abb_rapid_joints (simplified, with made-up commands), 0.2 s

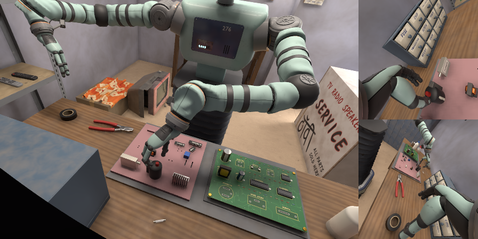R joints 2 80 19 88 144 -102 -31, 399 -500 202, -1 0 -100, 51 86 0, 81, tips 13 -10 103, 18 89 104, 3 90 105. L joints 80 28 -72 84 67 -70 70, 566 -43 103, 1 0 -100, -87 49 0, 37, tips 13 -15 105, 20 -64 106, 5 -64 106. Torso joints 222. Camera 888 86 525, -76 -18 -62, -32 94 11
T_ROB_R: MoveAbsJ [2.0,80.3,18.7,88.2,144.1,-101.6,-30.8], v10, fine, tool0;
T_ROB_R: g_MoveTo 80.6;
T_ROB_R: Set_thumb [12.6,-10.4,103.3];
T_ROB_R: Set_index [17.8,89.0,104.3];
T_ROB_R: Set_middle [3.4,89.6,105.3];
T_ROB_L: MoveAbsJ [80.0,28.0,-72.1,84.1,66.6,-70.0,70.3], v10, fine, tool0;
T_ROB_L: g_MoveTo 36.5;
T_ROB_L: Set_thumb [12.8,-14.7,104.6];
T_ROB_L: Set_index [20.3,-63.8,105.7];
T_ROB_L: Set_middle [5.4,-63.9,105.5];
Set_torso [221.8];

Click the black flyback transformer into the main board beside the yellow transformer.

T_ROB_R: MoveAbsJ [2.0,80.3,18.5,88.2,144.0,-101.6,-30.8], v10, fine, tool0;
T_ROB_R: Set_thumb [12.6,-10.3,103.3];
T_ROB_L: MoveAbsJ [79.9,28.0,-72.1,84.0,66.5,-70.0,70.2], v10, fine, tool0;
T_ROB_L: g_MoveTo 47.6;
T_ROB_L: Set_thumb [12.8,-7.7,104.6];
T_ROB_L: Set_index [20.3,-70.8,105.7];
T_ROB_L: Set_middle [5.4,-70.9,105.5];
